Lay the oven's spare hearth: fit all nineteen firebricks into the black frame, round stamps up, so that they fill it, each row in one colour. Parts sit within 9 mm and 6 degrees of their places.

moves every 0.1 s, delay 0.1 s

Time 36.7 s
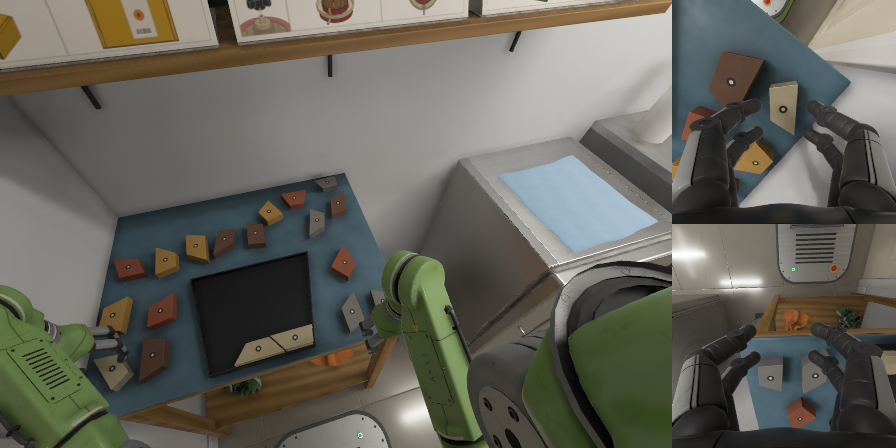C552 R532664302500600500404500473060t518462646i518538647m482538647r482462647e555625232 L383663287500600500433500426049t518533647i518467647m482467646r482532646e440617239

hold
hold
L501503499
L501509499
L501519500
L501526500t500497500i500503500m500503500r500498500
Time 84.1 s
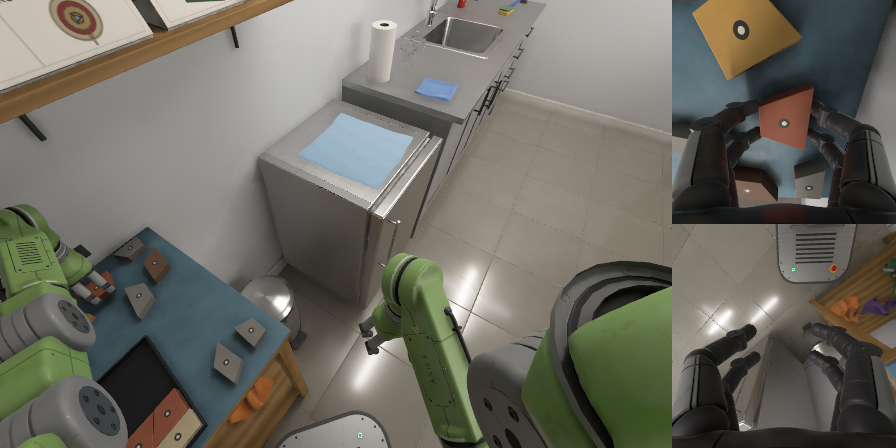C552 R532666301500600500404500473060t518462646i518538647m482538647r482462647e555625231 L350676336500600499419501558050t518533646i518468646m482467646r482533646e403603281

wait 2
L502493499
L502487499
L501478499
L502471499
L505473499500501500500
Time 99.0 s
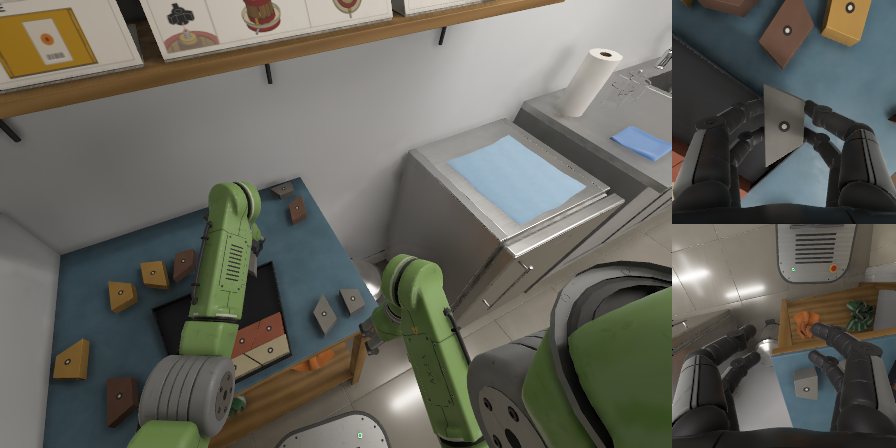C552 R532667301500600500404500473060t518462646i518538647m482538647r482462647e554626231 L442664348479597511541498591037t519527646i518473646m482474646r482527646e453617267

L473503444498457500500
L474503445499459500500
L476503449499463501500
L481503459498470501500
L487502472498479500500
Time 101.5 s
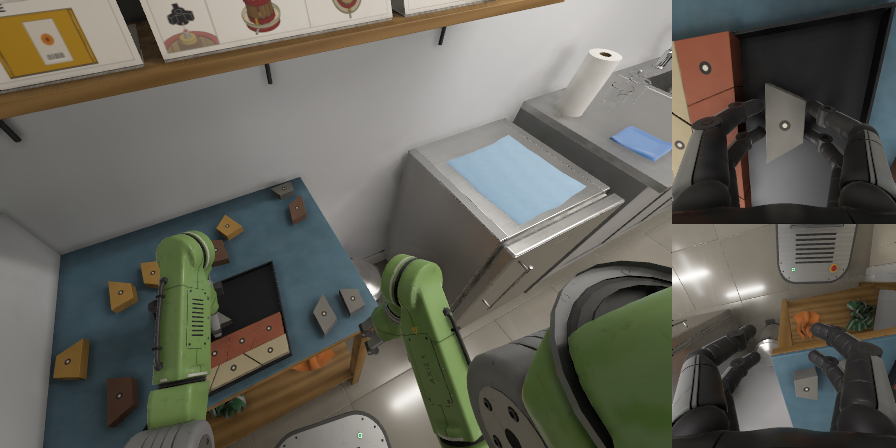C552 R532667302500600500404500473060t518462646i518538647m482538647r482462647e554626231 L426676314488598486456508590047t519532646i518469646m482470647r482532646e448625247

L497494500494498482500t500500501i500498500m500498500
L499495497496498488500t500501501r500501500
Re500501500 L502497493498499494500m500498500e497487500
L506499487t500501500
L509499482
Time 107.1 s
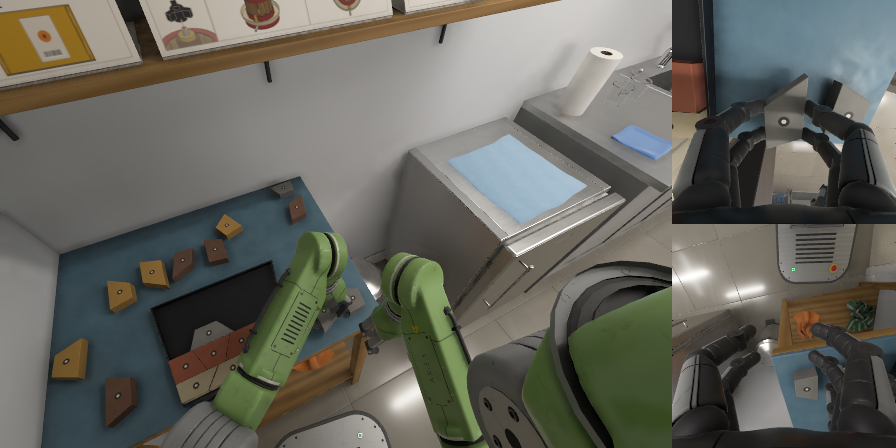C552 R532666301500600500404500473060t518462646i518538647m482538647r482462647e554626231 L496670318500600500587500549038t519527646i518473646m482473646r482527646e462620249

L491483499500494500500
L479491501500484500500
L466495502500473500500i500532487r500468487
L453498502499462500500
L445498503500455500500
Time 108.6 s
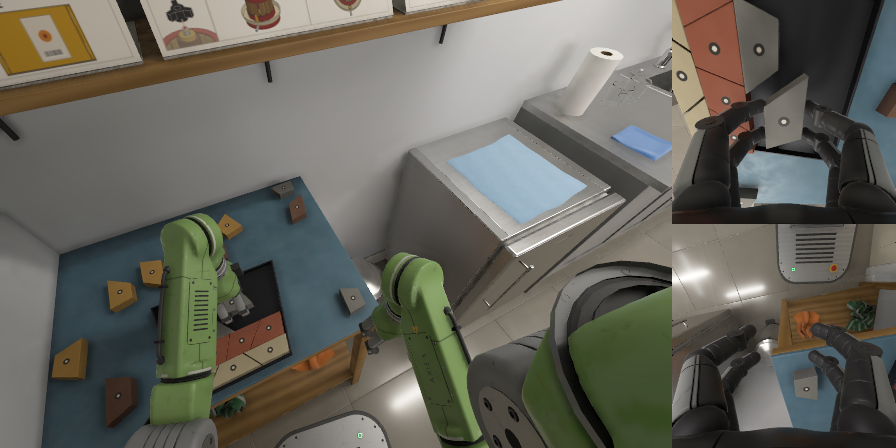C552 R532666301500600500404500473060t518462646i518538647m482538647r482462647e555626231 L443666322500600500456500590038t519527646i518473646m482473646r482527646e450623247

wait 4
L501499499
hold
hold
hold
L501502499
L501507499e500499498
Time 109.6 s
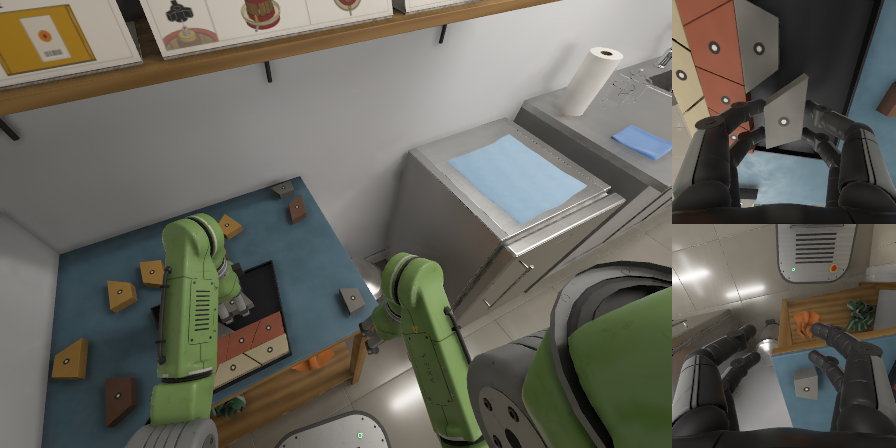C552 R532666301500600500404500473060t518462646i518538647m482538647r482462647e554626231 L443666322500600500456500590038t519527646i518473646m482473646r482527646e450623247

Re500498500 L501515499e500504497
L501521499t500484495i500525491m500525491r500475491
L500519498t500494499i500509498m500509498r500491498
L500510499t500501500i500499500m500499500r500501500
L500504499t500501500i500499500m500499500r500501500
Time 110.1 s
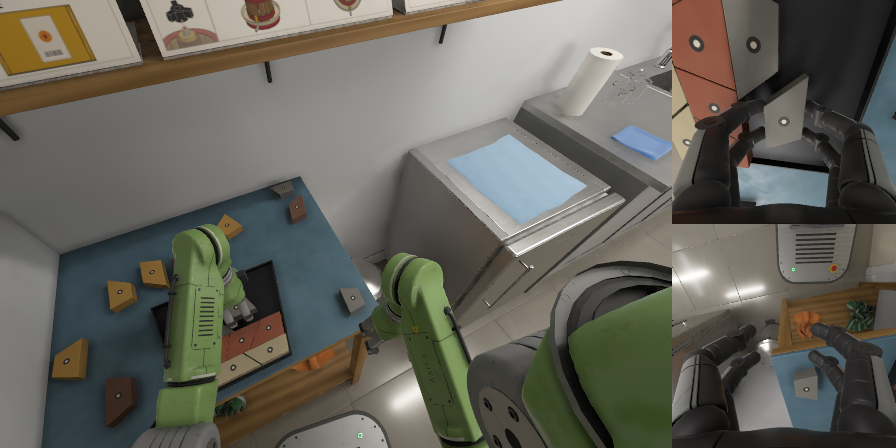C552 R532666301500600500404500473060t518462646i518538647m482538647r482462647e555625231 L444674321500600500456500590039t519528646i518472646m482472646r482528646e450627246

L500501499500501500500t500501500i500499500m500499500r500501500
L500499499498501499500t500502500i500498500m500498500r500501500
L500498500495500498500t500503500i500497500m500497500r500503500
L499496501489500494500
L499494502484500492500i500499500
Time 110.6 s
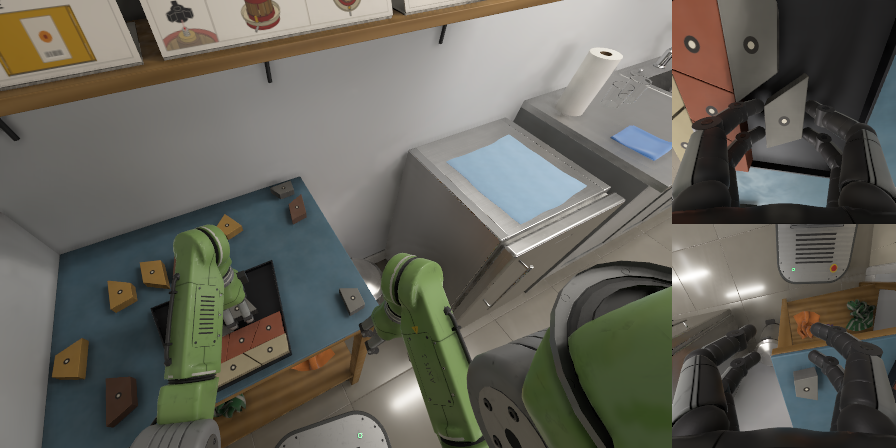C552 R532666301500600500404500473060t518462646i518538647m482538647r482462647e554625232 L444675322501600496457504590045t519531646i518469646m482470646r482530646e450626249

L500494499486500493500i500499500m500499500
L502496495492500496500t500501500m500499500r500501500
L505498488e501491496
L507498484499500500500e503492487
L507499483
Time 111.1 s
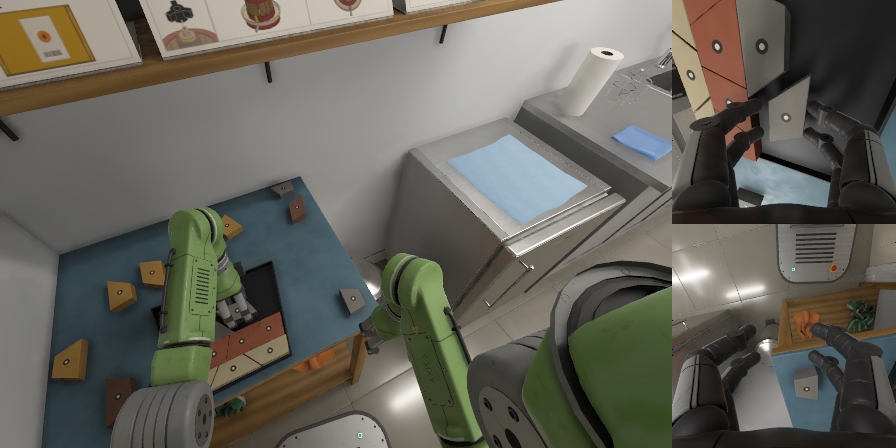C552 R532667301500600500404500473060t518462646i518538647m482538647r482462647e555625230 L445673319511597478458525587049t519533646i518468646m482468646r482533646e448618256

L506500487
L503500493
L501500497
hold
Lt500499500
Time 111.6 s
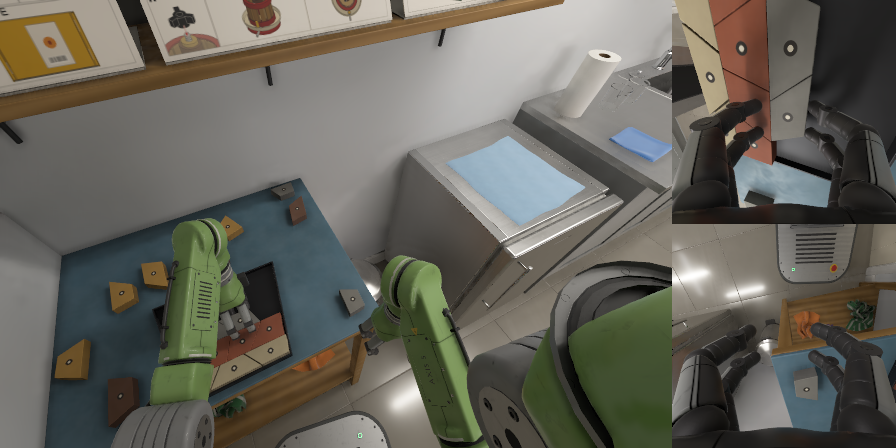C552 R532668301500600500404500473060t518462646i518538647m482538647r482462647e555626231 L447674314511597477458525587050t519534647i518468646m482467646r482534647e449618252

hold
hold
Lt500498500r500498500
L500499499
L500495500
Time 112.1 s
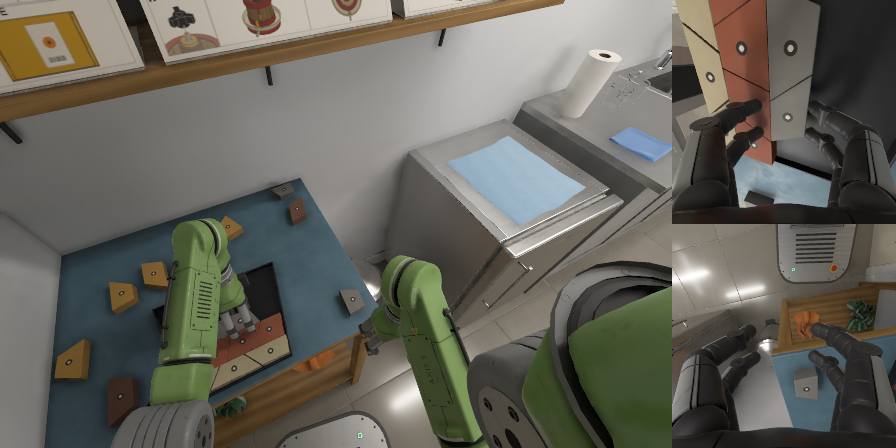C552 R532668301500600500404500473060t518462646i518538647m482538647r482462647e555626231 L447674314511597477458525587050t519534647i518468646m482467646r482534647e449618252

L499490501502500500500
L499483500507500503500r500498500
L500480498512500506500r500499500
L501485497514500507500t500501500r500501500
L501493498513500507500r500501500
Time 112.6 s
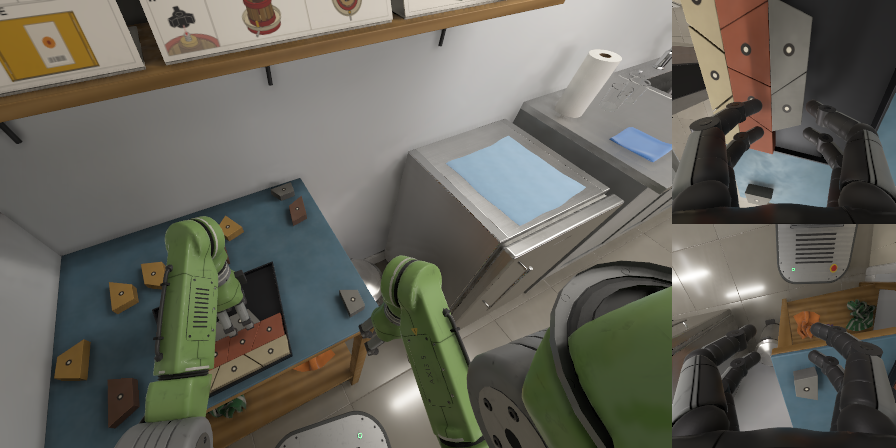C552 R532668301500600500404500473060t518462646i518538647m482538647r482462647e555626231 L446667315504600492457509590048t519532647i518468646m482467646r482532647e450619244

L501498499508500504500
L500499499504500501500
L500500500
hold
hold
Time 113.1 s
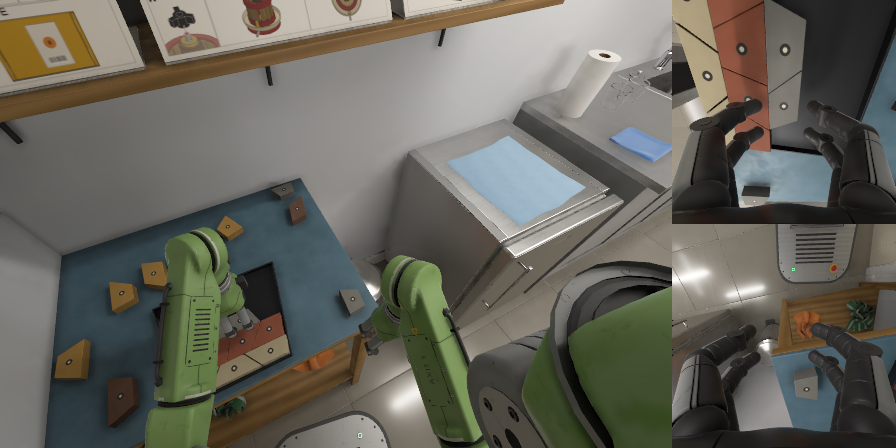C552 R532668301500600500404500473060t518462646i518538647m482538647r482462647e555626231 L447667315500600500457500590049t519533647i518468646m482467646r482533647e451622240

hold
hold
B501499494
B502496483
B504493469
B505490458
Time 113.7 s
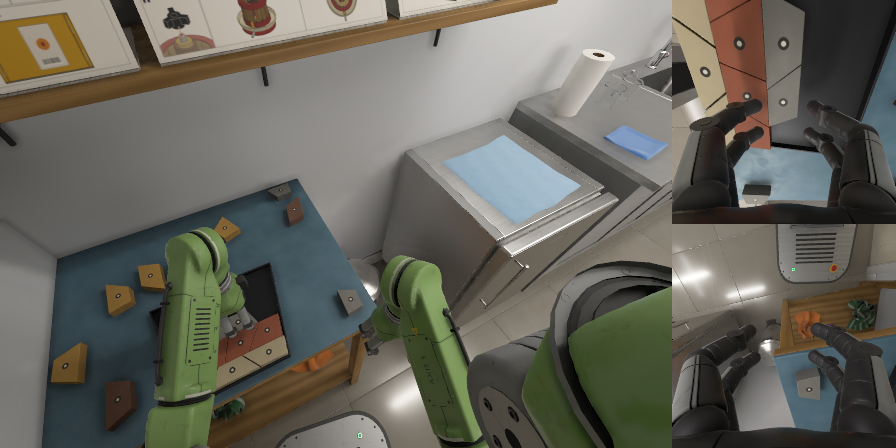C552 R532668302500600500404500473060t518462646i518538647m482538647r482462647e555626232 L447667315501600501457500590049t519533647i518468646m482467646r482533647e452622241

B506488447
B507486438
B508484431
B508483426
B508482423
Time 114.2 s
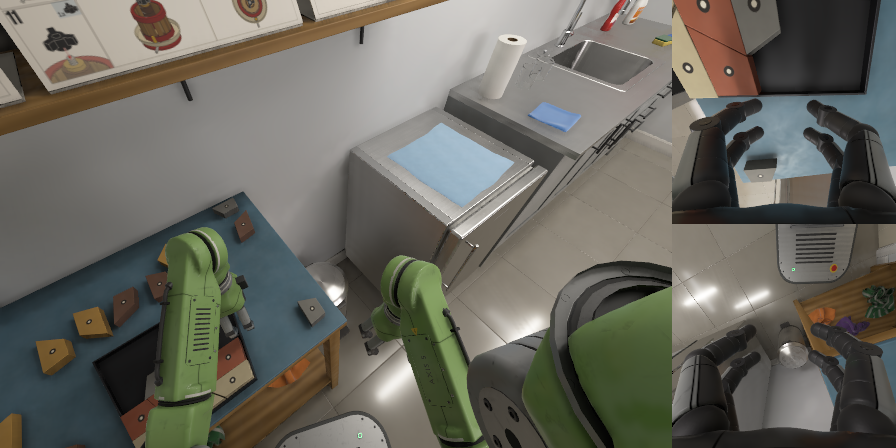C552 R532668301500600500404500473060t518462646i518538647m482538647r482462647e556626230 L447667315501600500457500590049t519533647i518468646m482467646r482533647e452622242

B508482422
B508483423
B508484427
B508485433
B507486440
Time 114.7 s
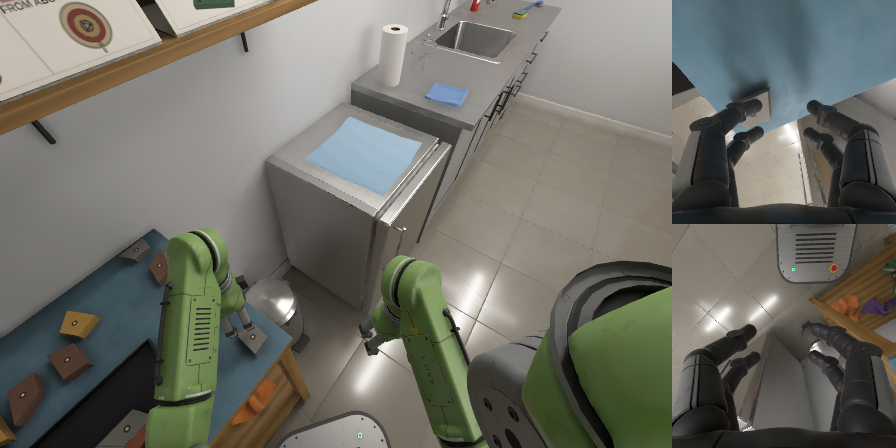C552 R532668301500600500404500473060t518462646i518538647m482538647r482462647e554626231 L446667315500600500457500590049t519533647i518468646m482467646r482533647e451622240

B506488449
B505491459
B503494471
L499500498500500500500 B502496484
hold
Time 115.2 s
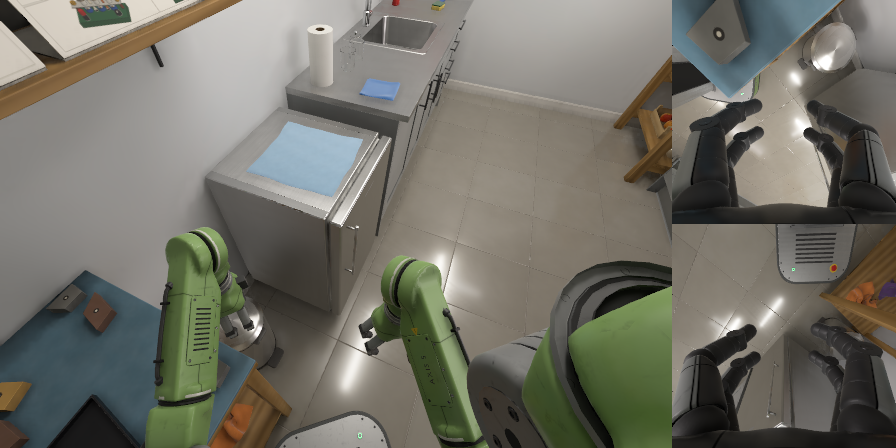C552 R532668301500600500404500473060t518462646i518538647m482538647r482462647e554626230 L446667315500600500457500590049t519533647i518468646m482467646r482533647e450622240

hold
hold
L499499499
hold
hold
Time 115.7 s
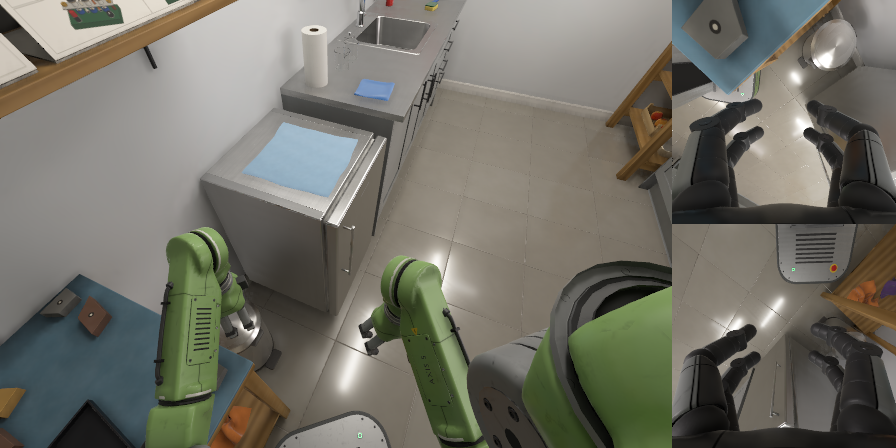C552 R532668302500600500404500473060t518462646i518538647m482538647r482462647e555626231 L447667315500600500457500590049t519533647i518468646m482467646r482533647e451622240

hold
L497499500t500503500i500497500m500497500r500503500
L491499500500498500500
L478499501501496500500
L465498503502493501500
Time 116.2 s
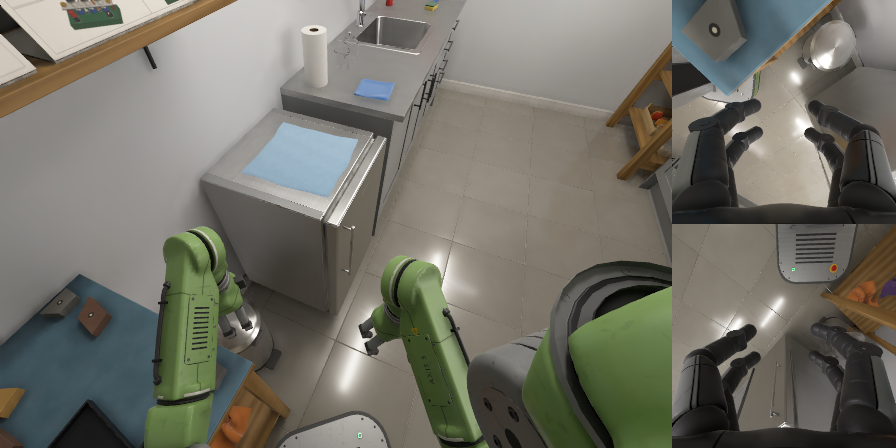C552 R532668301500600500404500473060t518462646i518538647m482538647r482462647e554626231 L445666315500600500456500590053t519535647i518466646m482466646r482534647e451622241

L452497504502491502500
L443497505502489502500
L439498505502489502500
L438498505502489502500
L438498506502488503500
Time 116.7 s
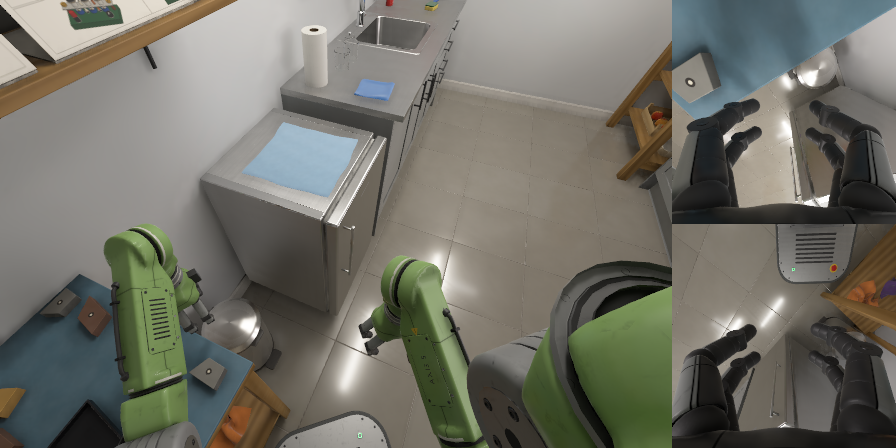C552 R532668301500600500404500473060t518462646i518538647m482538647r482462647e555626231 L419666318499600503441497581054t519535647i518465646m482465646r482535647e445622246

L438499506503488503500
L438499505503488503500
L438499505502488503500
L438499506502488504500
L438499506502488504500
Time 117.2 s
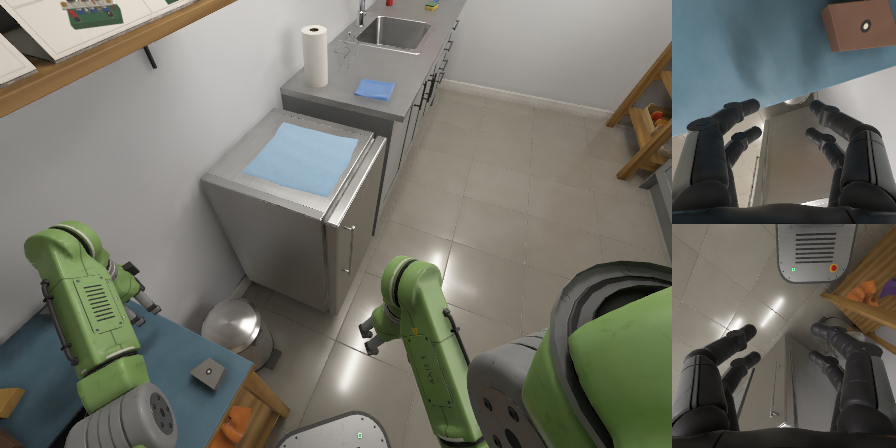C552 R532668301500600500404500473060t518462646i518538647m482538647r482462647e555626231 L385665321495600506425492566055t519536647i518465646m482465646r482535647e432620256

L438500505502488504500
L439500505502488504500
L439500506502488504500
L440500506502489504500
L446500505502490504500
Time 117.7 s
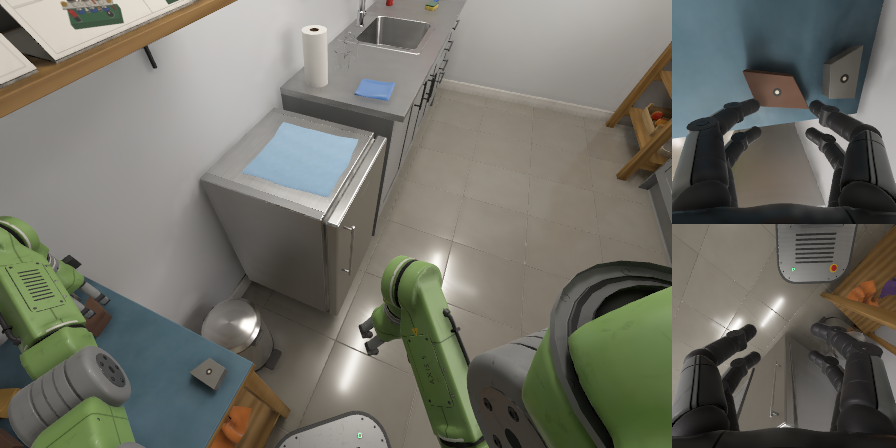C552 R532668301500600500404500473060t518462646i518538647m482538647r482462647e555626231 L352666325489599506413487548055t519536647i518465646m482465646r482535647e414614267

L456500504502491503500
L471500503502494503500
L486499502501497502500
L496499501
L500498500
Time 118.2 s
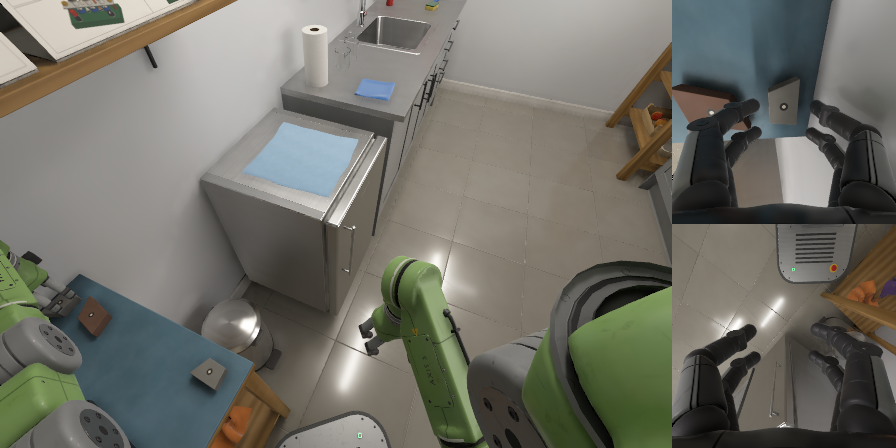C552 R532668301500600500404500473060t518462646i518538647m482538647r482462647e555626231 L332667327485599506408484536055t519536647i518465646m482465646r482535647e400605273

hold
hold
hold
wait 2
L502498500
hold
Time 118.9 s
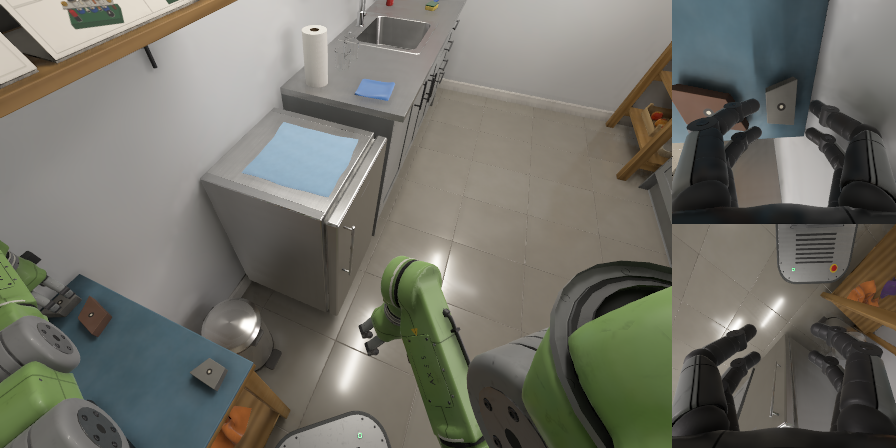C552 R532668301500600500404500473060t518462646i518538647m482538647r482462647e555626231 L331667327484599506408483536055t519536647i518465646m482465646r482535647e400605273

hold
hold
L501504500t500498500i500503500m500503500r500497500e501509500
L501510500500500501500t500494499i500508499m500509499r500491499e501511500
L501520499t500498500i500502500m500502500r500497500e500508500
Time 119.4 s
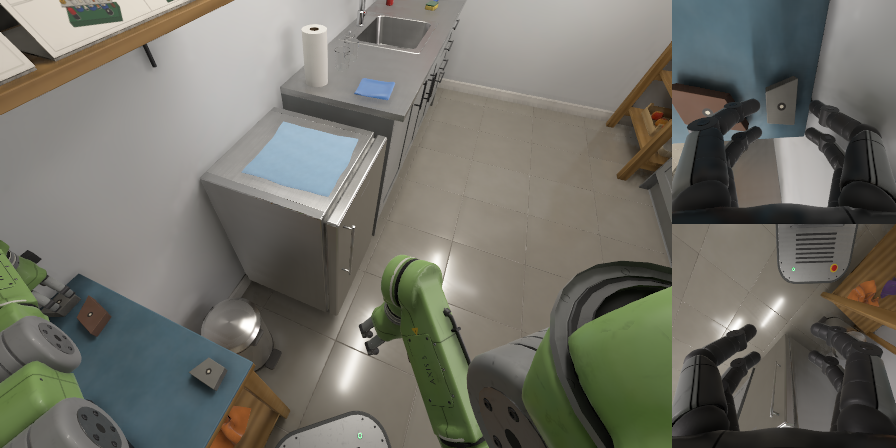C552 R532666301500600500404500473060t518462646i518538647m482538647r482462647e555625231 L331667327484599506408483536052t519535647i518466646m482466646r482534647e400604273

L500526500t500501500i500498500m500498500r500502500
L501524499i500496501
L501514499t500497500i500502500m500503500r500497500
L501505499t500495500i500504500
Li500505500
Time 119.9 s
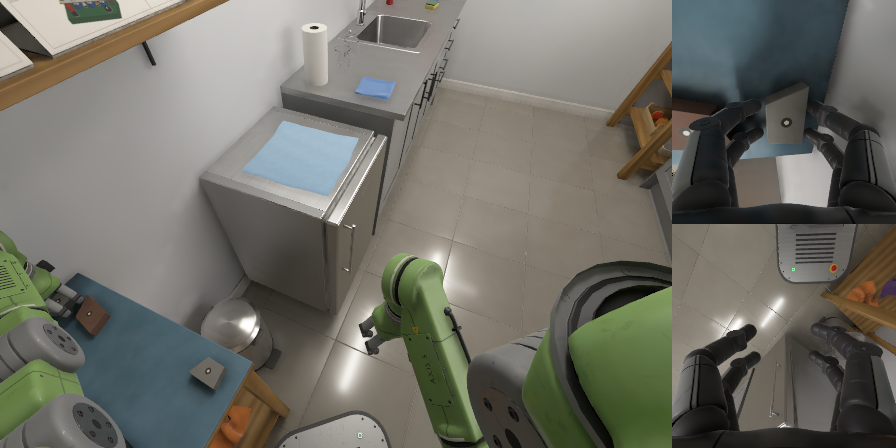C552 R532666301500600500404500473060t518462646i518538647m482538647r482462647e555625231 L331677327484598506408483536048t519532646i518468646m482468646r482532646e400607273

Lt500495500i500504500m500504500r500501500
Lt500501500i500504500m500504500
Lt500496499i500506499m500506499r500493499
Lt500484495i500522493m500522493r500476493
Lt500472490i500535485m500535485r500462485
Lt500470488i500540481m500540481r500459481
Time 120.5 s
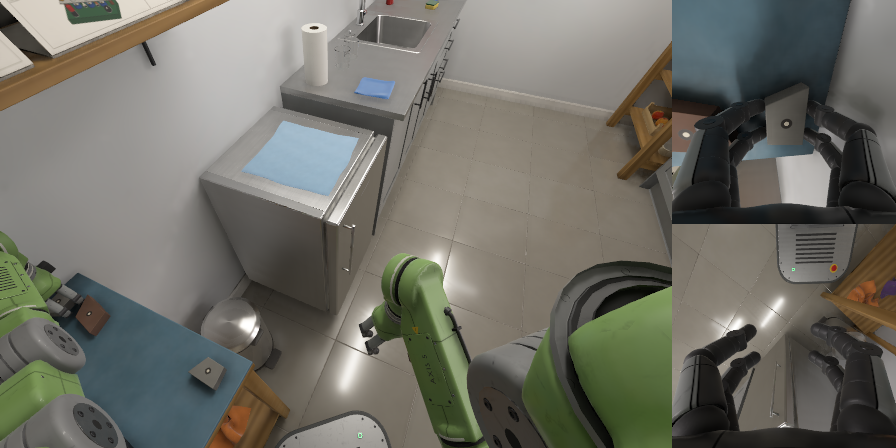C552 R532666301500600500404500473060t518462646i518538647m482538647r482462647e555625231 L331677327483598506408482536040t519529646i518473646m482473646r482529646e400608273

Lt500472489i500539482m500539482r500462483
Lt500474490i500537483m500537483r500464484
Lt500476491i500536485m500535485r500466486
Li500535485r500467486
Lt500477492i500534486m500534486r500468487
L501494499m500533486
L501488499t500478492
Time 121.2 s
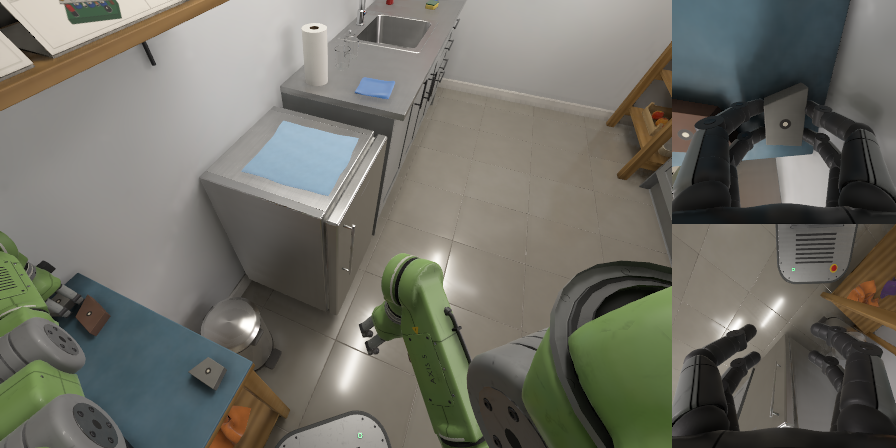C552 R532666301500600500404500473060t518462646i518538647m482538647r482462647e555625231 L331677327484598506408483536038t519527646i518473646m482473646r482527646e400608273

L501476500i500533487r500469488
L502469500m500533487
L502473499
L502482499
L501491499
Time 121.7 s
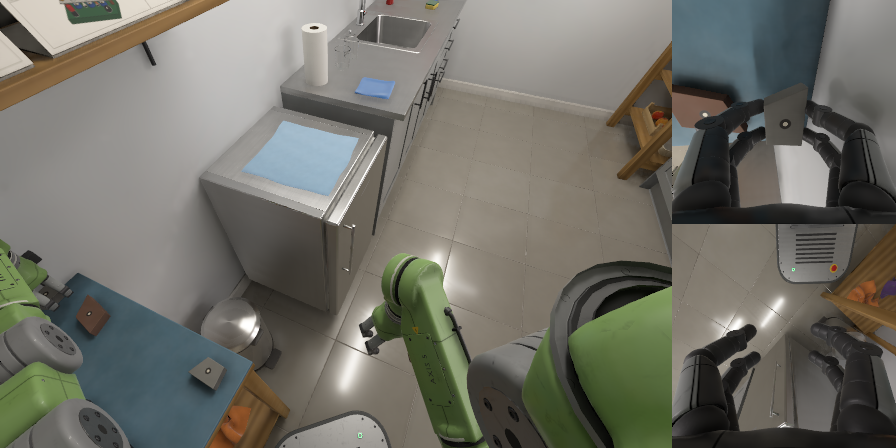C552 R532666301500600500404500473060t518462646i518538647m482538647r482462647e555625231 L331666327483598506408482536038t519527646i518473646m482473646r482527646e400606273

hold
hold
L501498500 B499501503
B495502513
B490504528
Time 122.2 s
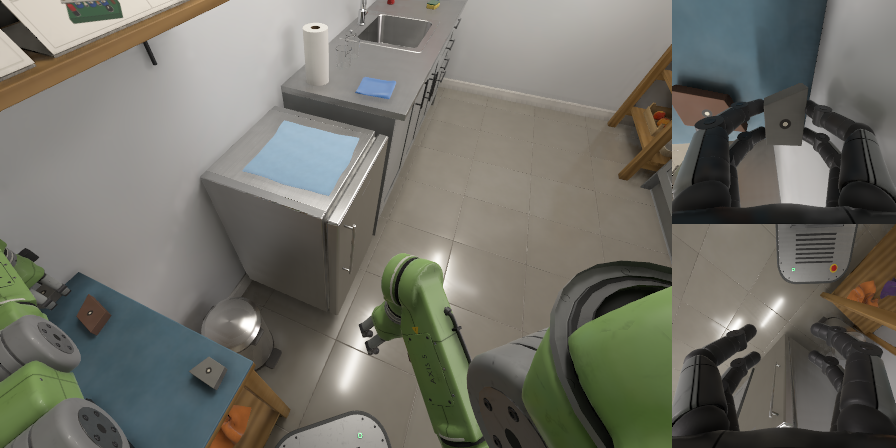C552 R532666301500600500404500473060t518462646i518538647m482538647r482462647e555625230 L331665327483598506408482536038t519527646i518473646m482473646r482527646e400605273

B485506542
B480508554
L500498496501501500500 B476509564
B474510570
B473510573
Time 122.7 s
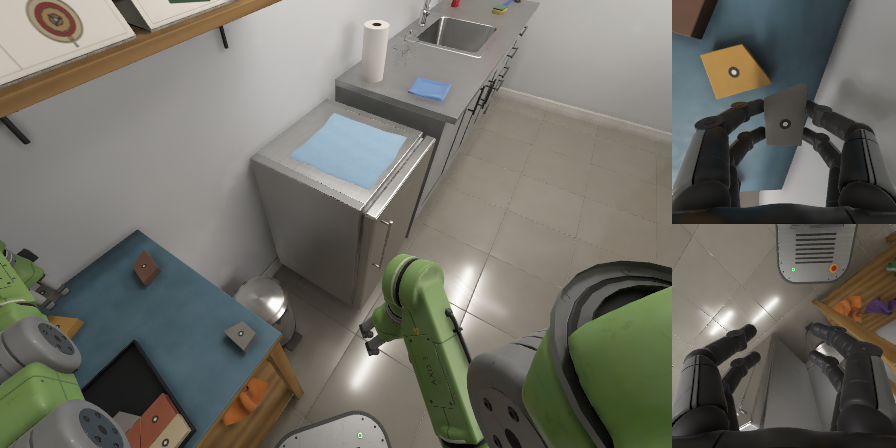C552 R532666301500600500404500473060t518462646i518538647m482538647r482462647e556625230 L331665327483598506409482536038t519527646i518473646m482473646r482527646e402605277

B473509573
B475509571
B477508564
L502498500 B480508555
B484506543
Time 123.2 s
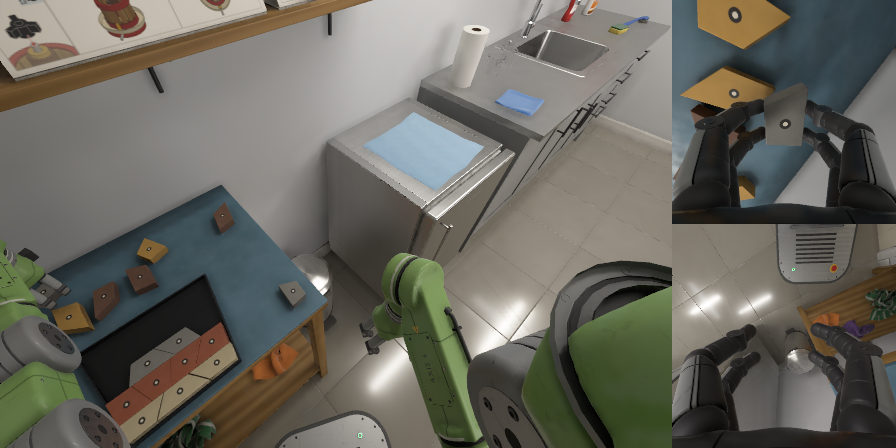C552 R533666302500600500404500473060t518462646i518538647m482538647r482462647e556625232 L331665328484598507409482537038t519527646i518473646m482473646r482527646e402605277

B490504530
B495502515
hold
hold
hold
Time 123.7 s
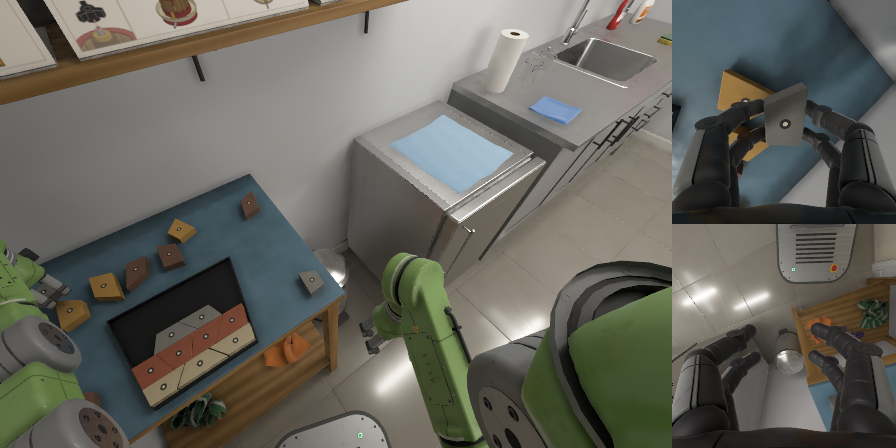C552 R532666302500600500404500473060t518462646i518538647m482538647r482462647e555625232 L331665328483598507409482537038t519527646i518473646m482473646r482527646e401605274

hold
hold
hold
hold
hold
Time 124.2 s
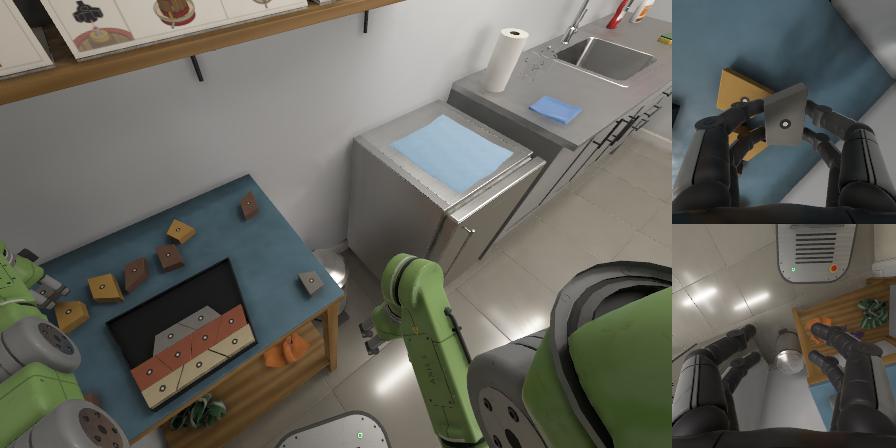C552 R532666301500600500404500473060t518462646i518538647m482538647r482462647e555625231 L331665327483598507409482536038t519527646i518473646m482473646r482527646e400605273

hold
L505498500
L510498499500501500500
L522497499500504500500
L536496501500506500500
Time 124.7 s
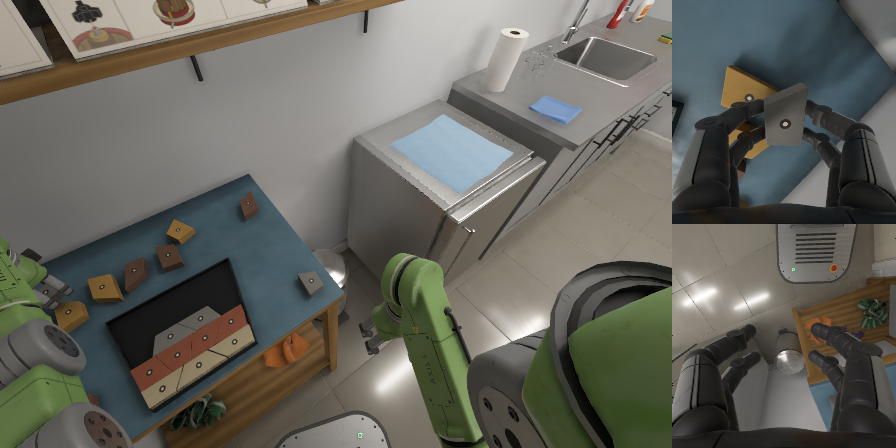C552 R532666301500600500404500473060t518462646i518538647m482538647r482462647e555625231 L334665327483598507409482538038t519527646i518473646m482473646r482527646e402606272

L551496502500508500500
L560496503500509500500
L563497503499510500500
L564498503499510499500
L564499504499510499500
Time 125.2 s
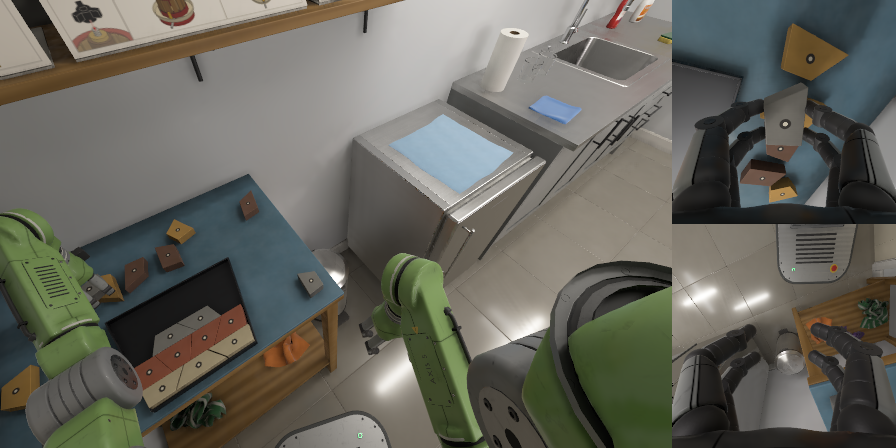C552 R532666301500600500404500473060t518462646i518538647m482538647r482462647e555625231 L365663329484598510417481553038t519527646i518473646m482473646r482527646e423619265

L564499504499511499500
L564500503499511499500
L564500503500510499500
L564500503500510499500
L564501503499511499500
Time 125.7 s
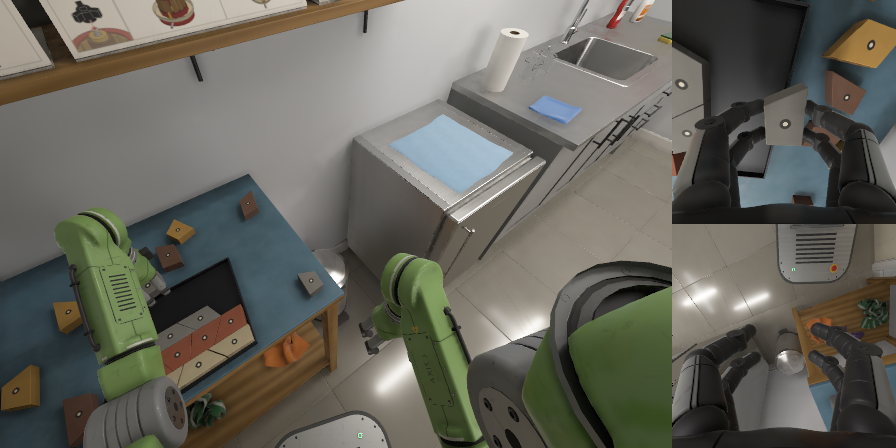C552 R532666301500600500404500473060t518462646i518538647m482538647r482462647e555625231 L396663331486598512428481566038t519527646i518473646m482473646r482527646e436623258

L563502503499511499500
L560502503500510499500
L552502502500508499500
L542502502500506499500
L526501501500504499500
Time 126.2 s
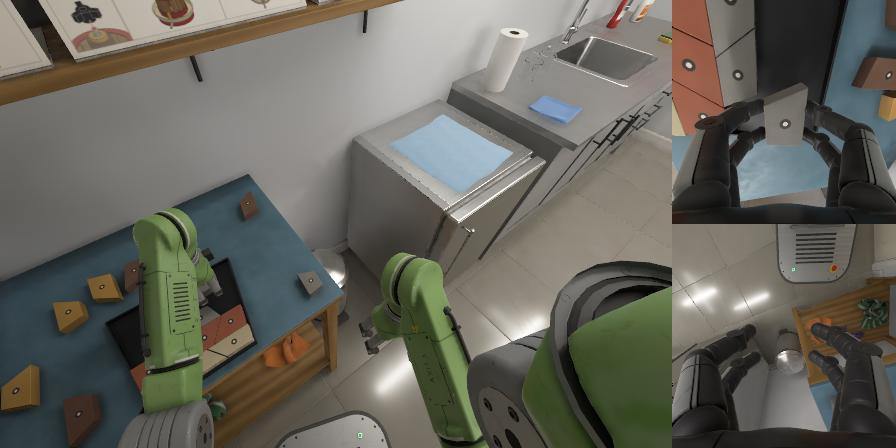C552 R532666301500600500404500473060t518462646i518538647m482538647r482462647e554625231 L426664333488598514440482578038t519527646i518473646m482473646r482527646e447626252

L512500500
L504499499500501499500
hold
hold
hold
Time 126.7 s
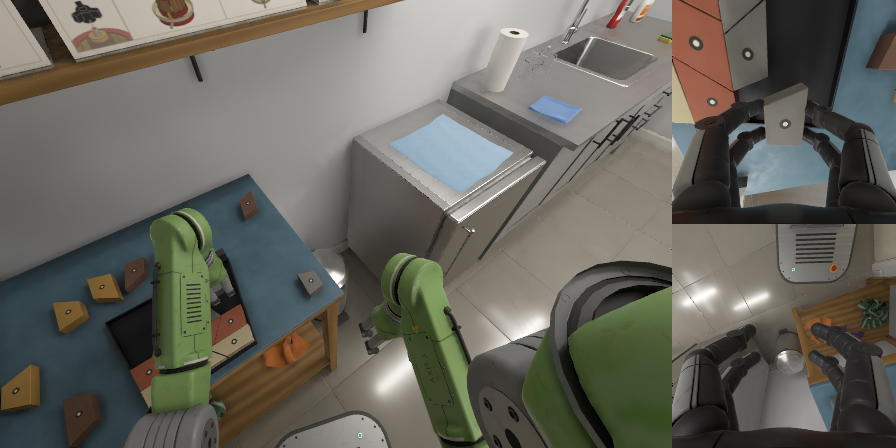C552 R532666301500600500404500473060t518462646i518538647m482538647r482462647e555625231 L431665333490598514442483580038t519527646i518473646m482473646r482527646e448626252

hold
hold
hold
L499499499
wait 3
L500499498499501498500
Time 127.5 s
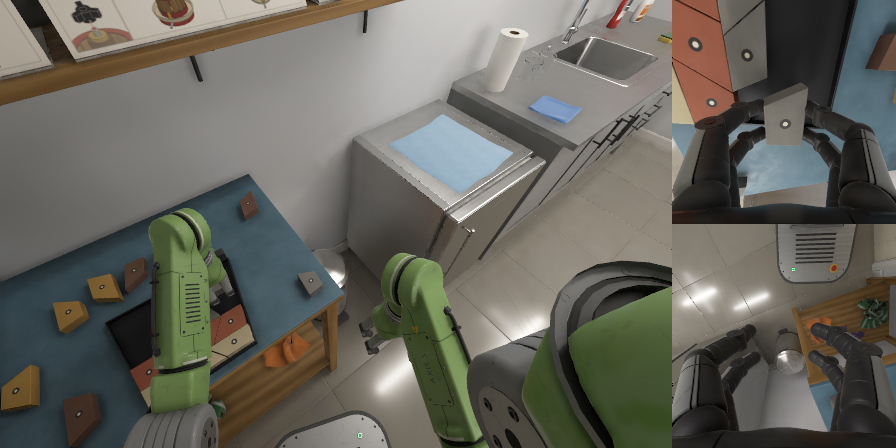C552 R532666301500600500404500473060t518462646i518538647m482538647r482462647e555625231 L431665333490598514442483580038t519527646i518473646m482473646r482527646e448626252

L500500498498502496500
L500503499497502496500
L500508499498501497500
L500518498
L500525499t500484495i500526491m500526491r500476492
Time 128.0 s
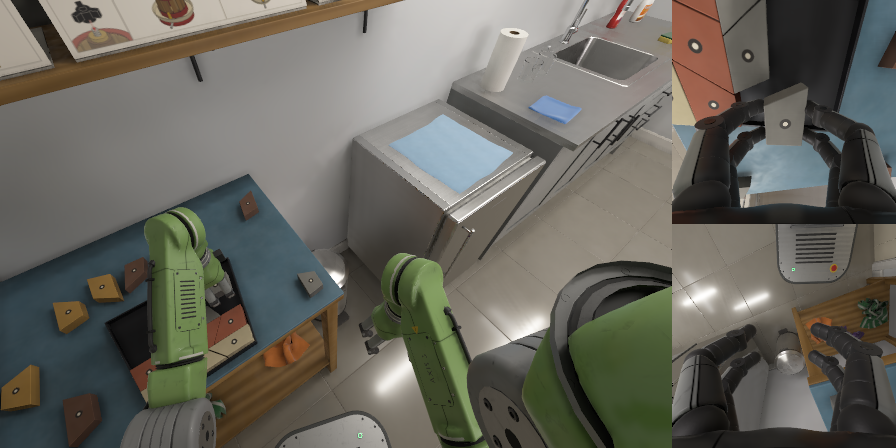C552 R532666301500600500404500473060t518462646i518538647m482538647r482462647e555625231 L431668333495599511443489582038t519527646i518473646m482473646r482527646e447626253

L500521499t500494499i500509498m500509498r500492498
L501513499t500501500i500499500m500499500r500501500
L501505498t500501500i500499500m500499500r500501500
L500501499500500500500t500501500i500499500m500499500r500501500
L500499499499500499500t500502500i500498500m500498500r500502500
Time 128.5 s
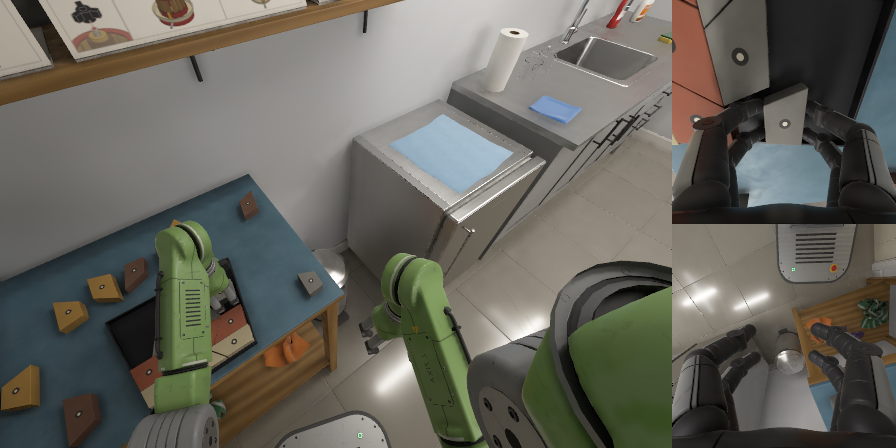C552 R532666301500600500404500473060t518462646i518538647m482538647r482462647e555625231 L431676332495599511443489582043t519529646i518470646m482471646r482529646e447630252

L500498499497500498500t500503500i500497500m500497500r500503500
L499497500491500495500r500502500
L498495502485500491500r500502500
L498493503482499489500t500501500m500499500
L499494502483499490500t500501500i500499500m500499500
